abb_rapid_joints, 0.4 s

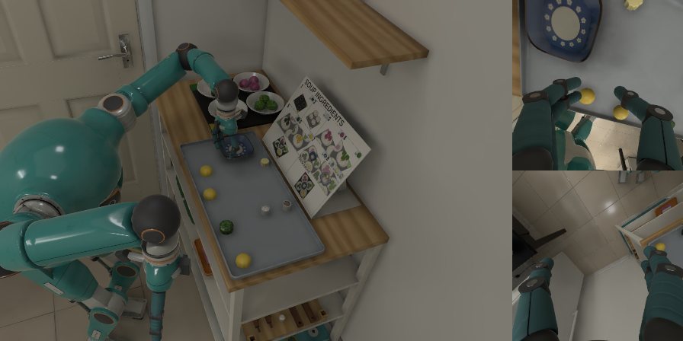R joints 7 141 37 64 -49 110 100, 469 -407 312, 0 0 -100, 0 100 0, 126, tips 0 -75 146, 12 74 147, -12 74 147. L joints 119 90 -70 118 -72 96 14, 443 270 101, 1 1 -100, 73 -69 0, 47, tips 0 33 145, 12 -31 147, -12 -32 147. Torso joints 352. Base. Camera 642 -784 1039, -6 72 -69, 99 15 7
T_ROB_R: MoveAbsJ [6.6,141.0,36.6,63.7,-48.8,110.1,99.9], vmax, fine, tool0;
T_ROB_R: g_MoveTo 126.1;
T_ROB_R: Set_thumb [0.0,-74.9,145.6];
T_ROB_R: Set_index [11.5,73.6,146.7];
T_ROB_R: Set_middle [-11.5,73.6,146.7];
T_ROB_L: MoveAbsJ [118.7,90.3,-69.7,118.3,-71.6,95.6,13.6], vmax, fine, tool0;
T_ROB_L: g_MoveTo 47.4;
T_ROB_L: Set_thumb [0.0,33.0,145.3];
T_ROB_L: Set_index [11.5,-31.5,146.6];
T_ROB_L: Set_middle [-11.5,-31.6,146.5];
Set_torso [352.4];
Set_base [0.0,0.0,0.0];

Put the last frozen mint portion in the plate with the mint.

T_ROB_R: MoveAbsJ [6.6,141.0,36.6,63.7,-48.8,110.2,99.9], vmax, fine, tool0;
T_ROB_L: MoveAbsJ [121.7,71.7,-69.6,112.0,-73.7,96.1,27.1], vmax, fine, tool0;
T_ROB_L: g_MoveTo 47.7;
T_ROB_L: Set_thumb [0.0,32.7,145.4];
T_ROB_L: Set_index [11.5,-31.7,146.6];
T_ROB_L: Set_middle [-11.5,-32.1,146.5];
Set_base [0.0,0.3,0.0];
